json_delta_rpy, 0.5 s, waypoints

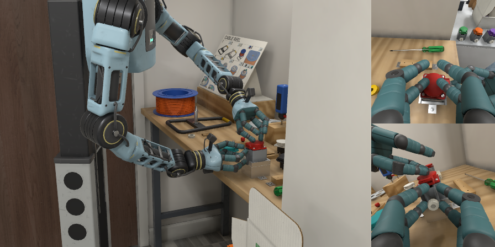R 388 38 77, 92 40 0, 38 -88 -30, 10, tips 19 -13 131, 19 13 131, -19 17 132, -19 -17 132. L 441 61 136, 39 -73 -57, -88 -47 0, 11, tips 19 14 131, 19 -14 131, -19 -14 131, -19 14 131. Base. Camera 293 -1351 575, -6 96 -28, 100 6 -1

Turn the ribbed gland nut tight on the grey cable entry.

{"right": {"position": {"x": 5.9, "y": -11.3, "z": -13.6}, "rotation": {"roll": 55.7, "pitch": 19.7, "yaw": 10.6}, "grip": 0.23, "thumb": {"thumb_x": 0.0, "thumb_y": -7.4, "thumb_z": 0.2}, "index": {"index_x": 0.0, "index_y": 8.0, "index_z": 0.4}, "middle": {"middle_x": 0.0, "middle_y": 3.0, "middle_z": -1.0}, "ring": {"ring_x": 0.0, "ring_y": -3.9, "ring_z": -0.7}}, "left": {"position": {"x": -0.5, "y": 0.4, "z": -5.3}, "rotation": {"roll": 0.3, "pitch": 0.2, "yaw": 0.0}, "grip": 0.11, "thumb": {"thumb_x": -0.3, "thumb_y": 0.4, "thumb_z": -0.5}, "index": {"index_x": 0.0, "index_y": 0.1, "index_z": -0.1}, "middle": {"middle_x": 0.0, "middle_y": -2.1, "middle_z": 0.6}, "ring": {"ring_x": 0.0, "ring_y": 4.8, "ring_z": 2.0}}, "base": {"forward": 0.0, "left": 0.1, "turn_left": 0.0}}
